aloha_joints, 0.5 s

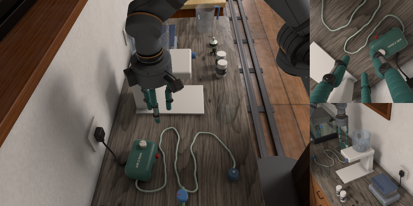R joints -7 -3 31 99 -16 60 -6, 588 81 193, -1 0 -100, 0 100 0, 51. Torso joints 802. Camera 492 562 759, 14 -66 -74, -99 -10 -10
[-0.114, -0.056, 0.534, 1.722, -0.284, 1.044, -0.104, 0.40, 0.802]

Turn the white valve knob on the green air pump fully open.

[-0.165, -0.060, 0.840, 1.399, -0.282, 1.047, -0.052, 0.40, 0.802]
